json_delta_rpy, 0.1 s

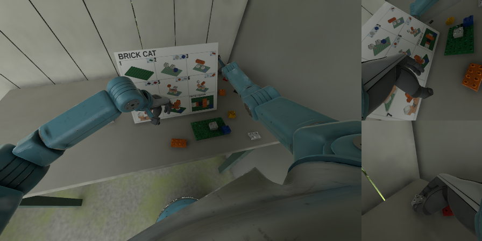R 743 -573 19, 72 10 -68, 15 -99 0, 14, tips 16 26 124, 15 66 125, 6 44 68. L 497 -95 80, 0 1 -100, -57 82 1, 53, tips 15 -13 125, 21 -81 125, 4 -80 125. Base. Camera 184 -31 486, 53 -25 -81, -43 -90 0

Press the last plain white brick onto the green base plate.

{"right": {"position": {"x": 0.0, "y": 0.0, "z": 5.0}, "grip": 0.00, "middle": {"middle_x": 0.0, "middle_y": 0.0, "middle_z": -1.4}}}
